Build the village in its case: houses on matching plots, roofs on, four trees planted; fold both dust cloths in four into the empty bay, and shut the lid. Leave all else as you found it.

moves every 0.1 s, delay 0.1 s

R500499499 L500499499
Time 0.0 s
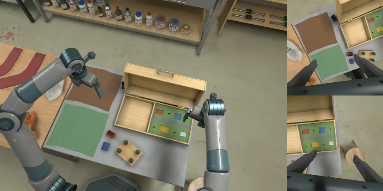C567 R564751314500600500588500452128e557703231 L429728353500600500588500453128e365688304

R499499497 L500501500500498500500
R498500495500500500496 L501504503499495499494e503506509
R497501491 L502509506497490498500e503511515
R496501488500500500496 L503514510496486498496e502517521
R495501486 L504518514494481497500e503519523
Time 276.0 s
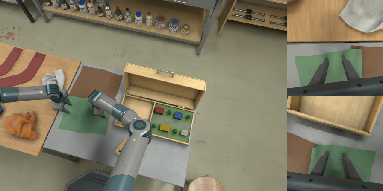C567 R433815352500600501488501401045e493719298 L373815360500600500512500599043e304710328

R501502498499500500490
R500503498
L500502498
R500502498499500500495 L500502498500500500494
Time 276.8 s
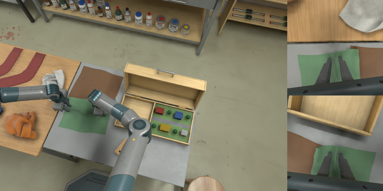C567 R433815353500600501487501401025e492719298 L373815360500600500512500599025e304710328

hold
R501502497499499501494 L500501498500500500493
hold
R500502497499500501496 L500502498500500500496
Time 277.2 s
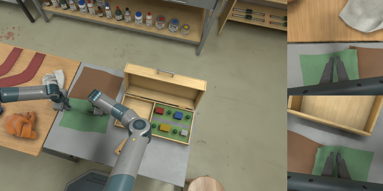C567 R433815353500600501488501401012e492719298 L373815360500600500512500599012e304710328

hold
R500502497499500500495 L500502499500499500495
hold
hold
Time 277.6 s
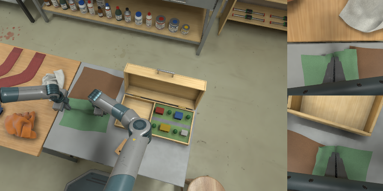C567 R433815353500600501488501401002e493719298 L373815360500600500512500599002e304710328

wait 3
R501497497 L499497498
R501491496 L499491498500501500500
R501482496500501500500 L499482498
R500472496 L500474499
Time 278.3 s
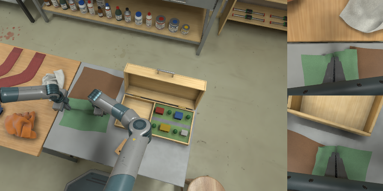C567 R433814352500600500488500401002e493718298 L373815360500600500512500599002e303709327

R500465496500501500500 L501467498500501500500
R500462495499501500500 L500464498
R500460495499501500500 L500462498500501500500
R500459494499502500500 L500461499500501500500
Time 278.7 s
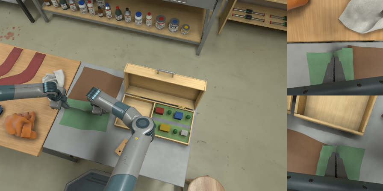C567 R433806351500600501487501401002e496714298 L373807359500600500513500599002e301705328

R499460492 L500462497500502500500
R498460488500503500500 L499461495500503500500
R497463482499504500500 L498462491500504500500
R495465477500505500500 L497463488500504500500
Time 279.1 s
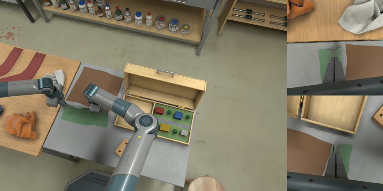C567 R432792349500600500485500401002e500706300 L372794359500600500515500599002e297698328

R494470474499505500500 L496466485499505500500
R494473474500505500500 L495469484499505501500e491481499
R495476476499505500500 L496473485499505501500
R496480479499504500500 L496477486500505501500
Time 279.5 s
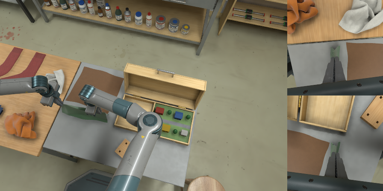C567 R430783342500600500480500402002e504703299 L371783355501600500520500598002e293692327

R497484483499504500500 L497481488
R498487487 L498485491500503500500
R499491491500502500500 L499490494
hold
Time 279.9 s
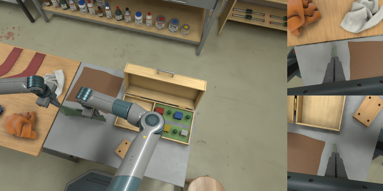C567 R429778337500600499476500403002e505701299 L370778352500600500524500597002e291689326

R500498497
hold
hold
hold
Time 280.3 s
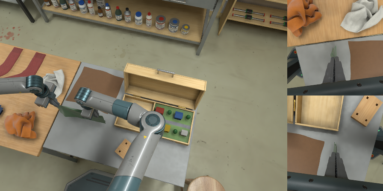C567 R429777336500600500475500403002e505701299 L370777351500600500524500597002e291689326

hold
hold
hold
hold
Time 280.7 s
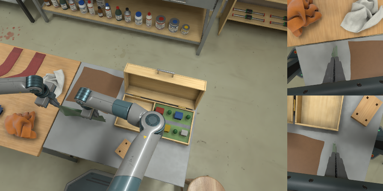C567 R429777336500600500475500403002e505701299 L370777351500600500524500597002e291689326

hold
hold
hold
hold
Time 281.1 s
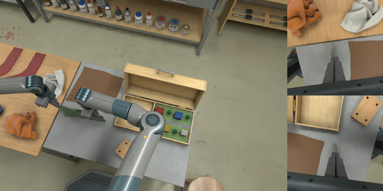C567 R429777336500600500475500403002e505701299 L370777351500600500524500597002e291689326

hold
hold
R500504497 L500504496
R499510495 L500509493
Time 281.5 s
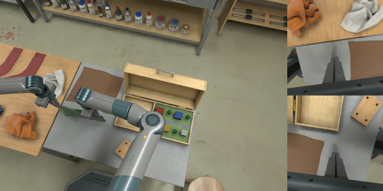C567 R429777336500600500475500403002e505701299 L370777351500600500524500597002e291689326

R498517490 L499517489
R497522486 L498522485
R496525480 L496525480
R495527476 L495526476
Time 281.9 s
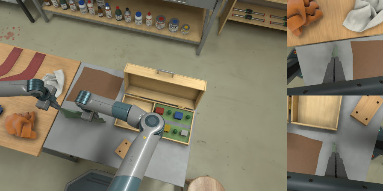C567 R428784333500600499475500403002e505705298 L369783348500600500524500597002e290693325

R494528473 L494528473
R493528472 L493528472
R493529471 L494529471
R493528471 L494528471
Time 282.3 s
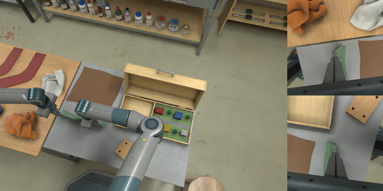C567 R426791326500600500475500403002e505709297 L367791341500600500524500597002e289696323

R493528470 L493528471
R494528471 L493528471
R493529471 L493528471e497514494
R493528471 L493528471e498515494
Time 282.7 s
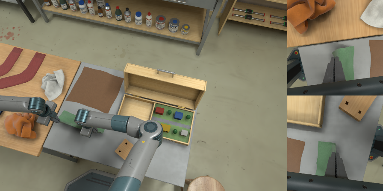C567 R424801317500600500475500403002e504718294 L365801331500600500524500597002e286703320

R493526471 L493525471
R493522472 L493522471
R494517473 L494516473
R494512475 L494512475
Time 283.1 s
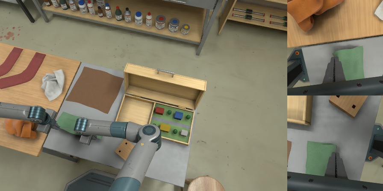C567 R422808309500600500475500403002e503723292 L363808324500600500524500597002e285706319

R495508479 L496508479
R497505483 L497505483
R498503489 L498503489
hold
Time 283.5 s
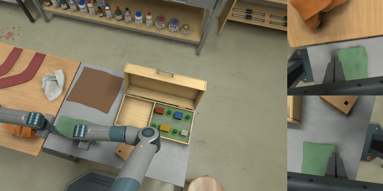C567 R420811303500600500475500403002e503726290 L361811318500600500524500597002e284709316

R500500497
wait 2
R501494498 L500493498
R501487497 L500486497
R500477496 L500477496
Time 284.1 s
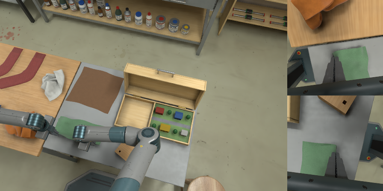C567 R420811302500600500475500403002e503727290 L361811317500600500524500597002e283709316

R500470495 L500470496
R499464494 L500463495
R499459494 L500459494e495478503
R499456493 L499456493
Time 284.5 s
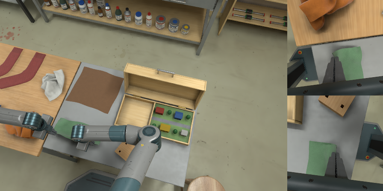C567 R420802301500600500475500403002e504722292 L361802316500600500524500597002e281705316

R500455493 L499455493
R500455493e502474511 L499455494
R500457495500499500500 L500456496
R502462504 L502462504
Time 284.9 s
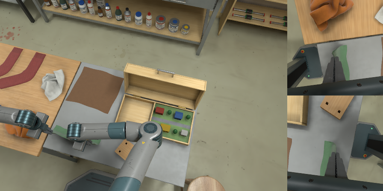C567 R420789299500600500475500403002e504714295 L361788314500600500524500597002e279698316

R505471514 L505471514
R508487524 L508487524499501501500
R510501532 L510502532e514496511
R510513535 L511513536e516502511
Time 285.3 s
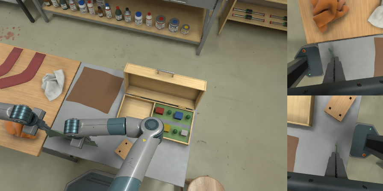C567 R421781304500600500476500403002e505709296 L362780319500600499525501597002e280694318

R510518537 L511518537501500500500e515504510
R510522536 L511521536
R510524535 L510523535
R510526533 L509526533
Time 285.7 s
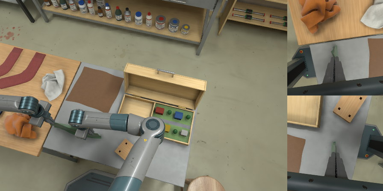C567 R424786315500600499476499403002e506710296 L365786330500600499525501597002e285696321

R510528532 L509528532
R509529531 L509530531
R509530530 L509530530
R509531530 L509530530
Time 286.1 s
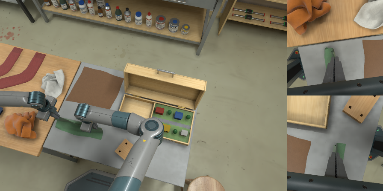C567 R426795325500600499476499403002e504714295 L367795341500600499525501597002e290700323

R509531530 L509530529
R509529529 L509528529
R508526527 L508527527
R507522525 L507522525
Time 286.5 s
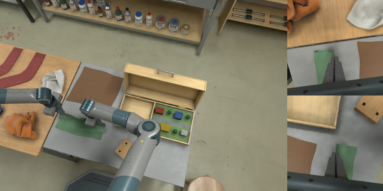C567 R429805335500600499476499403002e501717295 L370805350500600499525501597002e296705326

R507517523 L507517523e519508507
R506512519 L506512519e516505506
R505509514 L504509514
R503505509 L503505509
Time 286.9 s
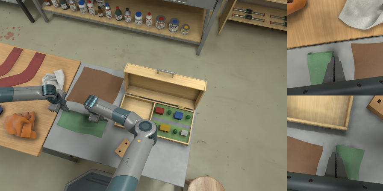C567 R430810342500600499476499403002e498719296 L372811357500600500525501597002e301707327

hold
hold
hold
hold
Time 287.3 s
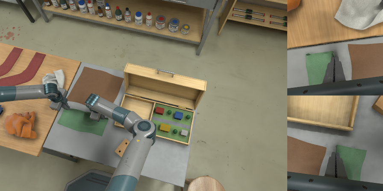C567 R431811344500600500476500403002e497719296 L372812359500600500525500597002e302707328

R501499498501500500514 L501499498500500500514
hold
hold
hold
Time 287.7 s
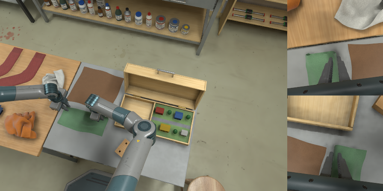C567 R431811344500600501476500403016e497719296 L372812359500600500525500597016e302707328

R501499502 L501498501
R503498508 L501498504
R504496515500500500507 L503497509500500500504
R506492522 L504497514
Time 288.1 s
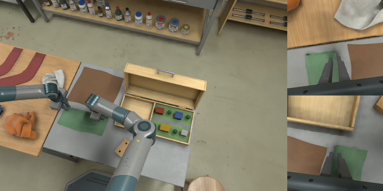C567 R431811346500600501476500403023e497719296 L372812360500600500525500597020e302707328

R504484522500499499508 L504495517500500500504
R500472516500496499500 L504492519
R494465507500492500506 L501487518500500500503
R490465499500487500500 L497481514
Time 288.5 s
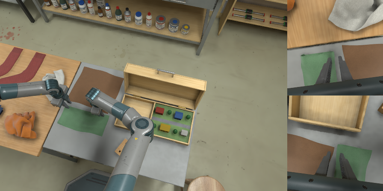C567 R432807351500600500478500402037e495717298 L373810365500600499525501597027e304707329

R487473495500483500500 L493477509501500500504
R484484493500479500500 L491475506
R482493492500477500500 L490476504500500500503
R482499492500476500500 L490476504
